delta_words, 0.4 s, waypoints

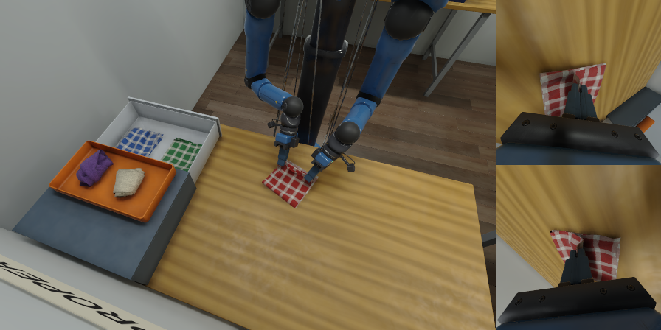R 105 827 538, -15 83 -53, 58 51 63, 3. L 204 828 466, -47 83 -29, -57 -54 -62, 4. Base. Camera 885, -3 84 54, 100 4 0

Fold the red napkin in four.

R right 9 down 15 away 9 tipaway 0 open 1 L right 9 down 15 away 11 tipnear 1 tipleft 1 B500500500
